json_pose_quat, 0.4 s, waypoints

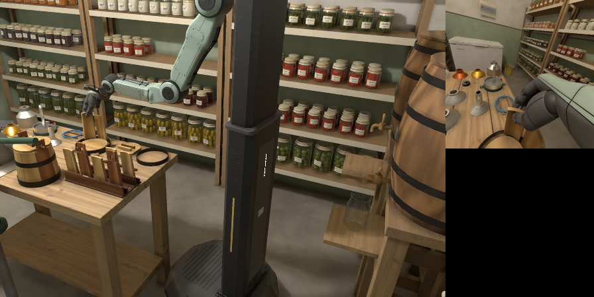R 781 104 168, 31 31 -90, 85 -51 11, 2, tips 19 44 149, 31 66 150, 8 66 150, -13 52 67. Base. Camera -713 1124 837, 49 -75 -45, -83 -56 3
{"arm": {"position": [0.781, 0.104, 0.168], "rotation": [0.058, -0.842, -0.489, -0.217], "gripper": 0.002, "thumb": [0.019, 0.044, 0.149], "index": [0.031, 0.066, 0.150], "middle": [0.008, 0.066, 0.150], "ring": [-0.013, 0.052, 0.067]}, "base": [0.000, 0.000, 0.000]}

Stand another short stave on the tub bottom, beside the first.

{"arm": {"position": [0.784, 0.099, 0.161], "rotation": [0.044, -0.858, -0.464, -0.217], "gripper": 0.000, "thumb": [0.020, 0.060, 0.143], "index": [0.029, 0.057, 0.147], "middle": [0.007, 0.058, 0.146]}}
